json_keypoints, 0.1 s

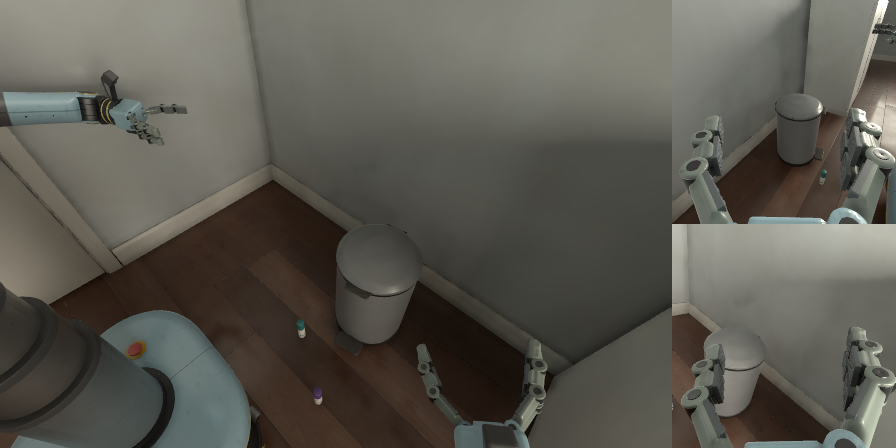R 431 -473 680, 83 55 -7, 54 -77 34, 104. L 446 344 664, 54 -84 -7, -84 -54 -4, 104. Camera 190 -443 1079, 51 45 -73, 68 -73 2
{"right": {"points": [331.4, -539.1, 688.5, 397.4, -425.0, 658.8, 464.6, -520.3, 701.1]}, "left": {"points": [380.7, 444.5, 672.5, 393.3, 310.5, 661.4, 497.7, 377.3, 666.0]}}

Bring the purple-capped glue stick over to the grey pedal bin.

{"right": {"points": [331.4, -539.1, 667.7, 397.1, -425.2, 637.1, 464.7, -520.3, 679.1]}, "left": {"points": [379.9, 445.3, 651.2, 392.6, 311.3, 640.2, 496.9, 378.2, 644.6]}}
